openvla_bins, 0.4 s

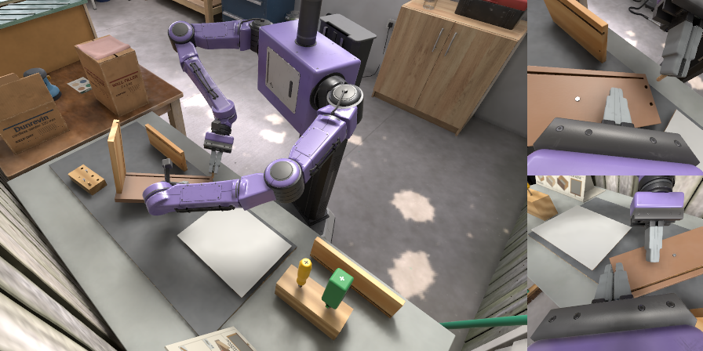R -169 -18 1052, -16 97 -17, -98 -18 -12, 6. L -263 34 1041, 6 -14 99, 99 12 -5, 0. Base. Camera 1624, 4 -67 -74

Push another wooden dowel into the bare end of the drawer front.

126 152 116 126 126 128 0 128 128 128 128 128 128 0 128 128 128
